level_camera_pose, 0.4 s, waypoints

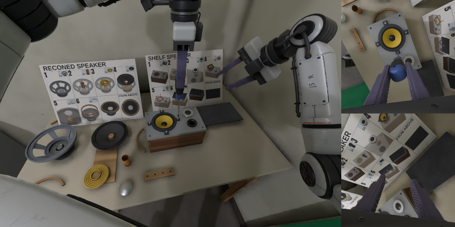R 215 286 461, -37 78 51, 62 62 -49, 57. L 31 233 376, 0 100 1, 4 -1 100, 33. Base. Head 18 46. Camera 536, 0 72 70, 100 0 0
R554571365463578551562562451057 L508558344500600501504499600033 B500500500 E500500

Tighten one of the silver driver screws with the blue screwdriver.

R553572365463578551562562451057 L508560344499600499504501600001
